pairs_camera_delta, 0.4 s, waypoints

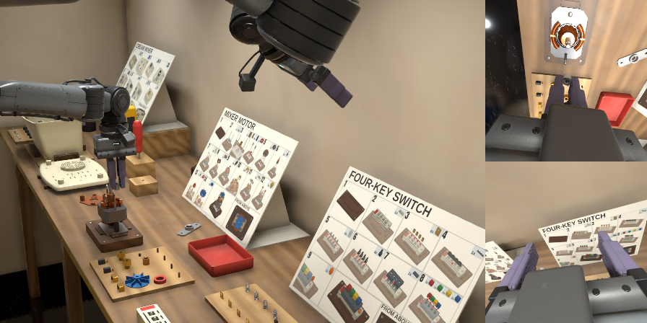R 154 -130 1190, 66 51 56, 42 37 -83, 94. L -310 53 1624, 1 95 31, 92 -12 36, 11. Base. Camera 720, 0 -95 -31

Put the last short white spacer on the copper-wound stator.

R: position x=+0 y=+0 z=+0 | L: position x=-10 y=+3 z=+13 rotation rx=+0.3 ry=-4.1 rz=-1.4 grip=-11 | base forward=+0 left=+0 turn_left=+0.0
